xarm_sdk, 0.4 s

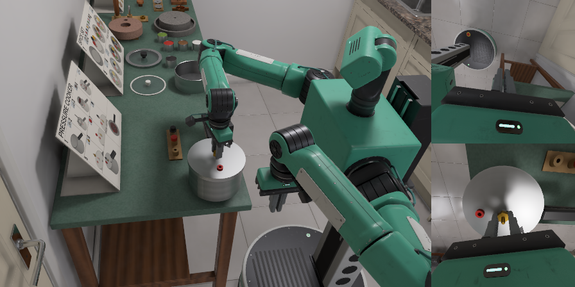R 441 -89 1008, -1 0 -100, 27 -96 0, 22. L 353 251 1143, -1 0 -100, 100 4 -1, 5. Camera 622 800 1874, -14 -72 -68, -99 14 6
right.set_servo_cartesian([441.4, -88.6, 1007.8, -179.9, 0.6, 15.4])
right.set_gripper_position(174)
left.set_servo_cartesian([353.4, 250.6, 1142.5, -179.5, 0.1, 92.5])
left.set_gripper_position(36)

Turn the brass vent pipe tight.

right.set_servo_cartesian([441.4, -88.5, 1007.0, -180.5, 0.1, -35.3])
right.set_gripper_position(136)
left.set_servo_cartesian([353.6, 250.2, 1142.6, -179.5, 0.0, 92.5])
left.set_gripper_position(56)
